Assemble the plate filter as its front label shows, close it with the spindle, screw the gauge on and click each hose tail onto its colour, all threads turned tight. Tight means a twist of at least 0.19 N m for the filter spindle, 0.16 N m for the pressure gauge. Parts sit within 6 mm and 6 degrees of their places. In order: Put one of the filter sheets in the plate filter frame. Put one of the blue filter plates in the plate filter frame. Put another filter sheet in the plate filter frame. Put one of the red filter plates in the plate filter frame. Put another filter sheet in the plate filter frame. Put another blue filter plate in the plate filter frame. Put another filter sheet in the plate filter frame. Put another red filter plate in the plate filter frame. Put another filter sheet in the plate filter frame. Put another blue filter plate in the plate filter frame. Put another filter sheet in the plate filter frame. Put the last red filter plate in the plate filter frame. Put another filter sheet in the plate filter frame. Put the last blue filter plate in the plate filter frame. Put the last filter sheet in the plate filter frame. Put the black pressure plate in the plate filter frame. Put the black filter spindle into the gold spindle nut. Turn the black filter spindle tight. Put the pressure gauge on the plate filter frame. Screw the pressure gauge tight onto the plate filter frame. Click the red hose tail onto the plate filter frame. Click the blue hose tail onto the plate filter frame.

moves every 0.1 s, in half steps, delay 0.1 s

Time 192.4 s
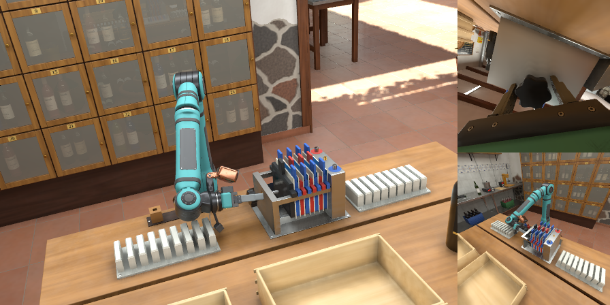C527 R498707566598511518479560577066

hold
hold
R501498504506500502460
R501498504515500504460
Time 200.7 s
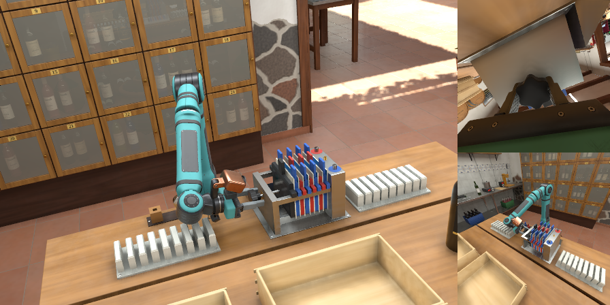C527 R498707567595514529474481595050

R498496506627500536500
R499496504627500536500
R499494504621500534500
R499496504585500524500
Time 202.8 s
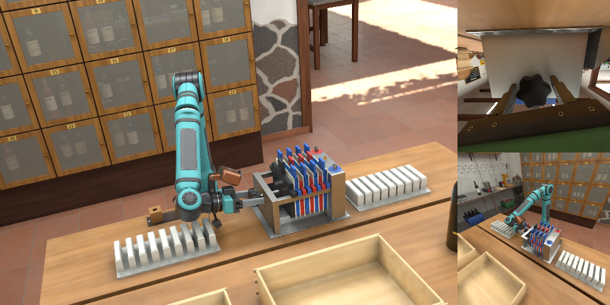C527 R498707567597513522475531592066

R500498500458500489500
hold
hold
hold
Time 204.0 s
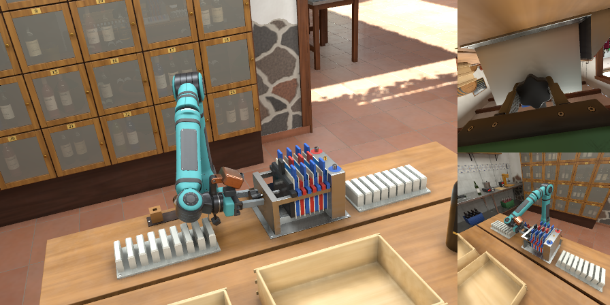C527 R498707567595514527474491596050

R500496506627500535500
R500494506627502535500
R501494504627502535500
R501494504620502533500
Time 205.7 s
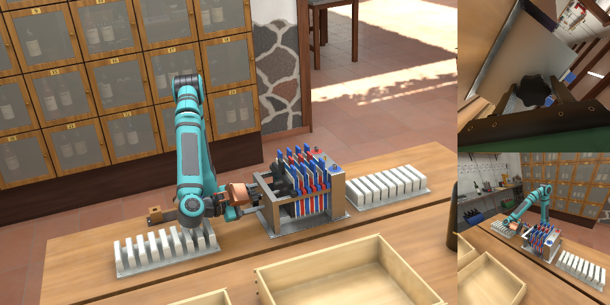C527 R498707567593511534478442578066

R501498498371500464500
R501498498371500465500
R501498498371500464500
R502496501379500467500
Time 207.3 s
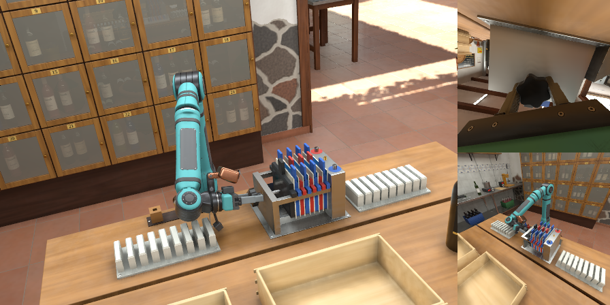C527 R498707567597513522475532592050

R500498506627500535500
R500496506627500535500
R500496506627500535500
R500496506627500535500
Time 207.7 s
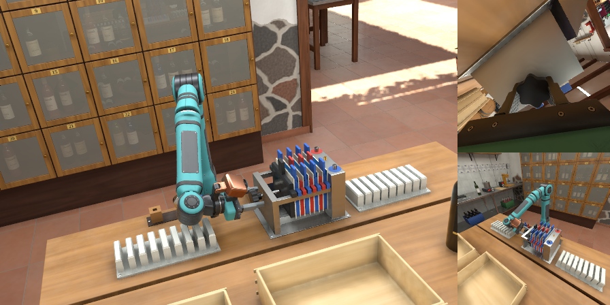C527 R498707567594512533477452585050

R501494504627500535500
R501494504621500534500
R501496504585500524500
hold
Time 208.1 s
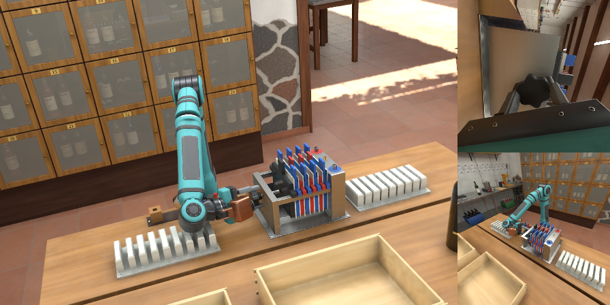C527 R498706568592503539493404526050

hold
hold
R499498502499500502500
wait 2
R499498502496500501516
R498498501484500497500
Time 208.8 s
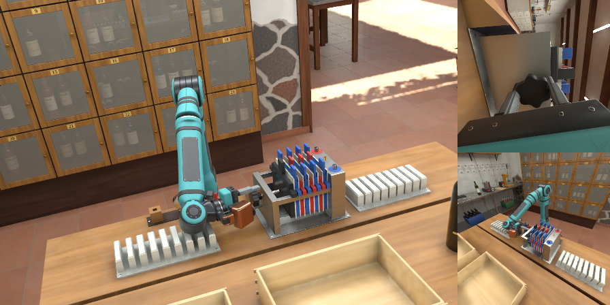C527 R498706568592502539495401516050

R498500501448500487500
R498500501409500476500
R500500500383500467500
R500500500373500466500
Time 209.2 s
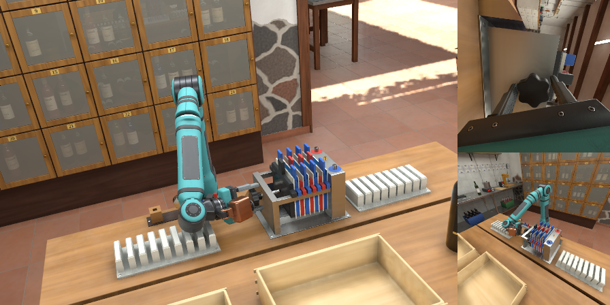C527 R498706567592506538489410541066

R501500498373500466500
R501500498371500465500
R501500498373500465500
R501500498371500465500
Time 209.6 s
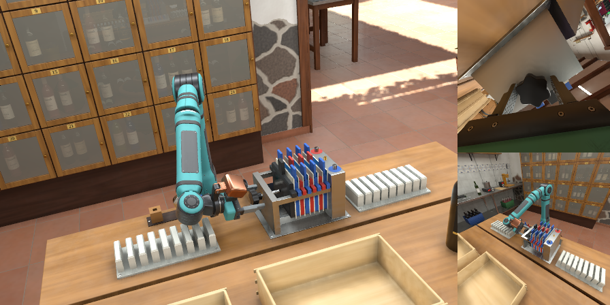C527 R498707567594513531476460588066

R501496498373500465500
R502496501378500467500
R502498501417500477500
R499498502457500490500
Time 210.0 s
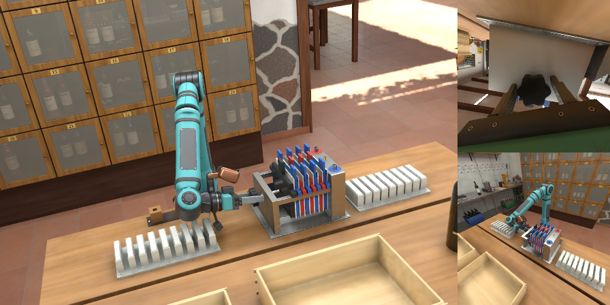C527 R498707566597512519477548585066

R499498502
hold
hold
R499498502504500501460
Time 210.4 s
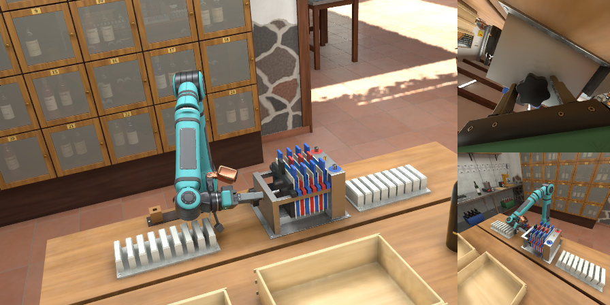C527 R498707566598511517480564574066

R499498502515500504460
R499498502551500512460
R501500504591500523490
R501500504618500532490
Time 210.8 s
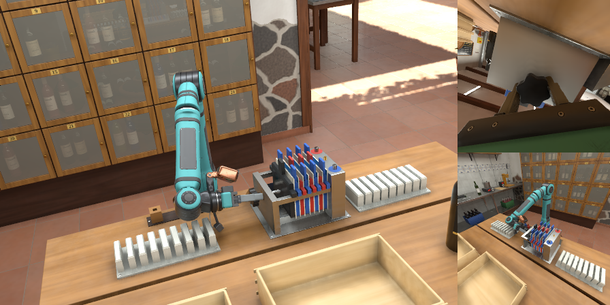C527 R498707566597512519477549584050

R500498506627500535490
R500498506627500535500
R500498506627500535500
R500496506627500535500
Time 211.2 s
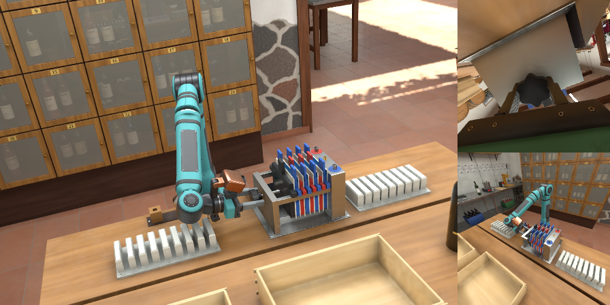C527 R498707567594513530475471592050

R500496506629500535500
R501496504629500536500
R501496504621500534500
R501496504583500523500
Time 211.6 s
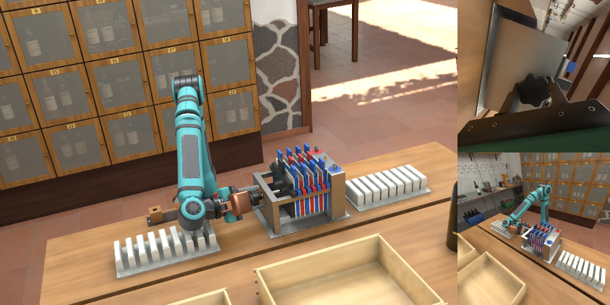C527 R498706567592506538488410542050

R501496504540500511500
hold
hold
hold
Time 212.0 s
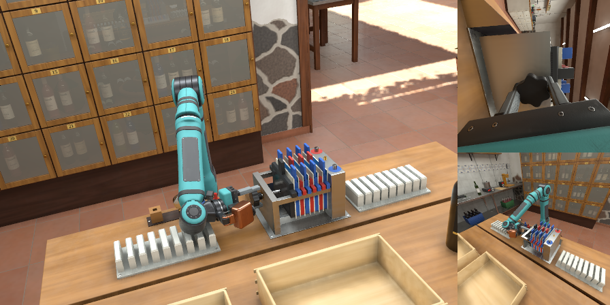C527 R498706567592502539495401516050

R499498502494500500516
R498498501484500497500
R498498501448500485500
R498500500409500475500
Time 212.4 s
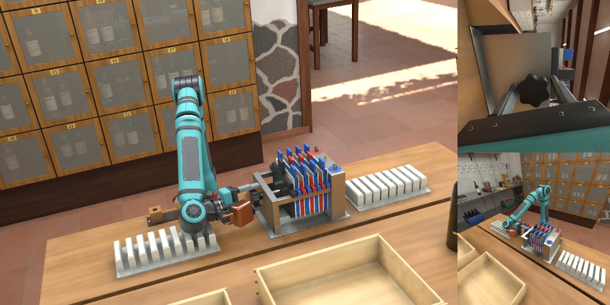C527 R498706568592503539495402519066

R500500500383500467500
R500502500372500467500
R500500500373500466500
R500500500371500465500
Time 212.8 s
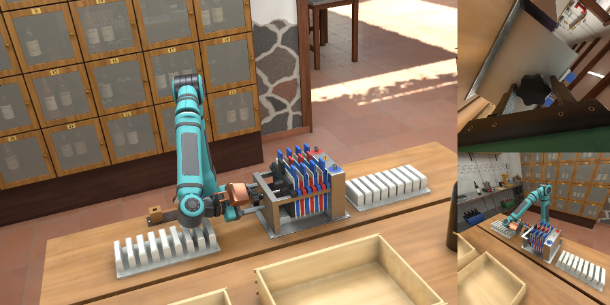C527 R498707567593512534479442579066

R501498498371500465500
R501500498371500465500
R501498498373500465500
R500498500380500468500
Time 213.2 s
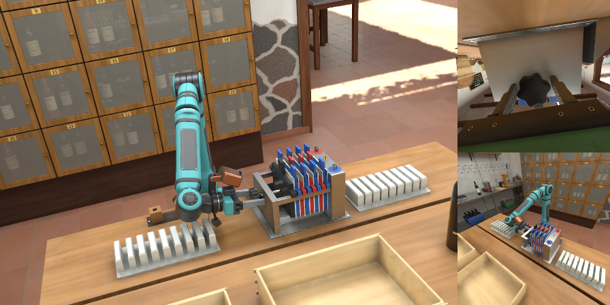C527 R498707567596514523474521594066

R500496500417500478500
R502496501458500489500
hold
hold
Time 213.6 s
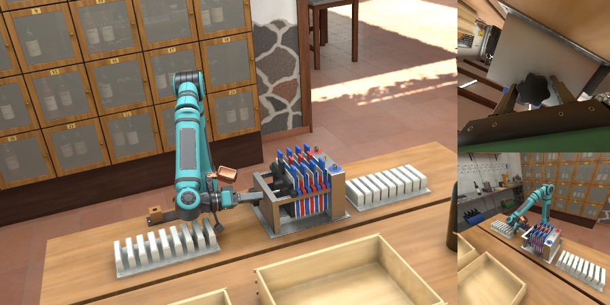C527 R498706566598510517480564574066

hold
R499498504503500503460
R499500504515500506460
R499500504550500514460
R499500504591500525490
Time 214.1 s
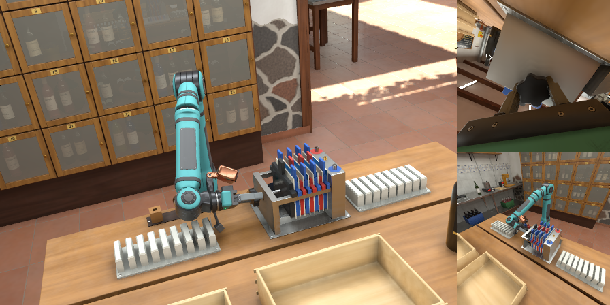C527 R498707566598511517479562576050

R499500504618500532490
R498498506627500535490
R498498506629500535500
R498498506629500535500
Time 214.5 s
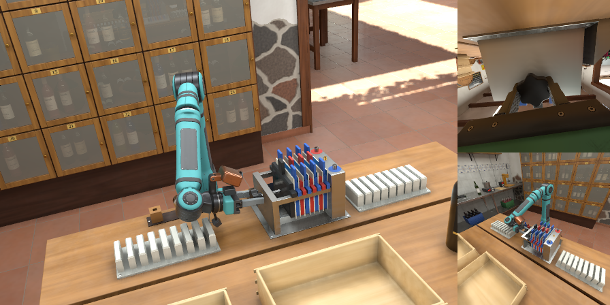C527 R498707567596514526474502596050

R498496506629500535500
R498496506629500535500
R499496504627500535500
R499496504620500533500
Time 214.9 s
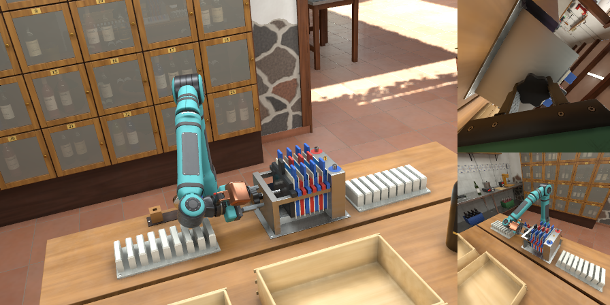C527 R498707567593510536482428567050

R499496504583500523500
R499496504542500512500
hold
hold
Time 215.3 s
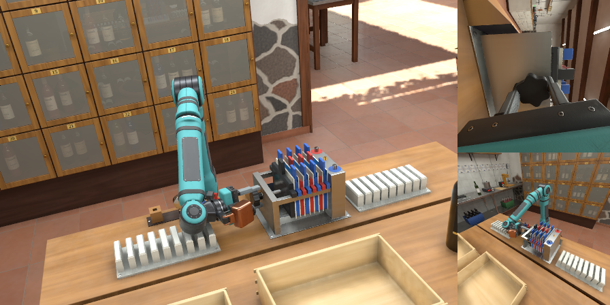C527 R498706567592503540495402518050

hold
R498498501494500498516
R498498501485500496500
R498500501448500485500
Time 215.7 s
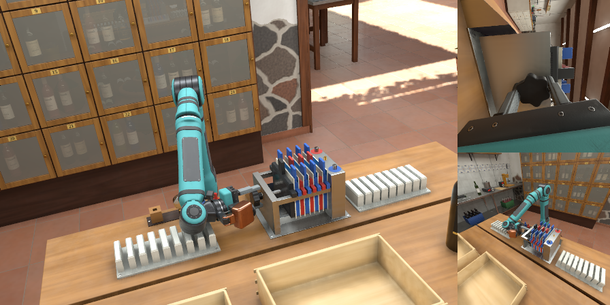C527 R498706568592502540495401516062

R500500500409500476500
R500500500380500468500
R500500500373500465500
R500500500371500463500
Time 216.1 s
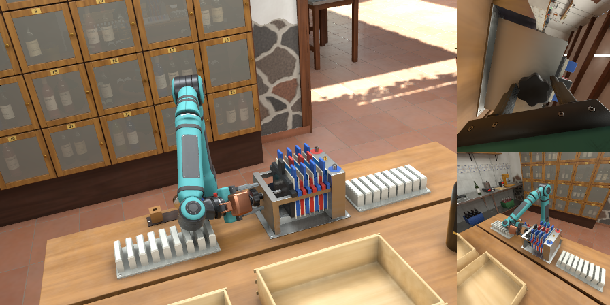C527 R498706567592509537484420558066

R500500500373500465500
R500498500370500466500
R501498498373500465500
R501498498371500465500
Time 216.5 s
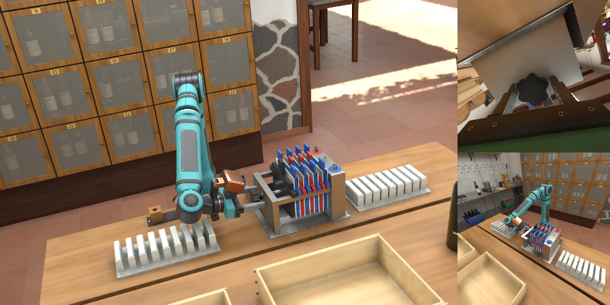C527 R498707567595514528474489596066

R501498498378500467500
R500498500415500477500
hold
R499498502490500497500
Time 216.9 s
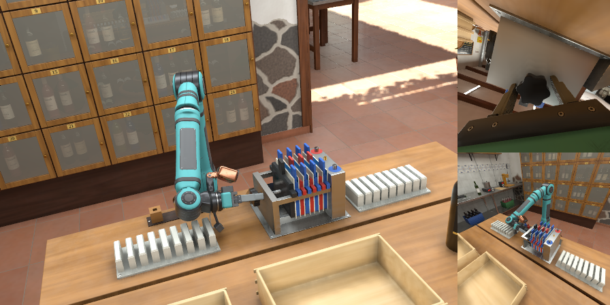C527 R498707566598511518479561577066

hold
hold
R501498502504500501460
R501498502514500504460
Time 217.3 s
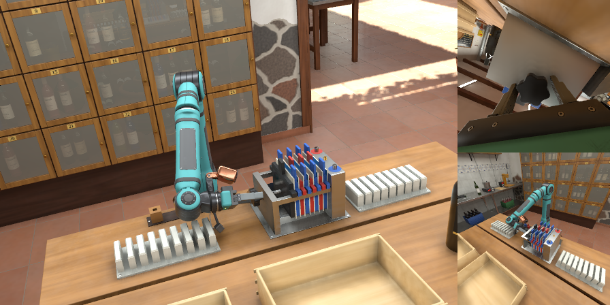C527 R498707566598511517480564574066

R501498502544500512460
R501498504579500521490
R501498504602500528490
R501498504610500530490
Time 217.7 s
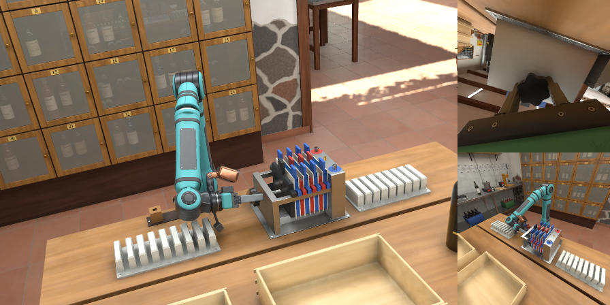C527 R498707566597512520476544587050

R501498504610500530500
R501498504610500530500
R501496504610500530500
R501496504606500529500
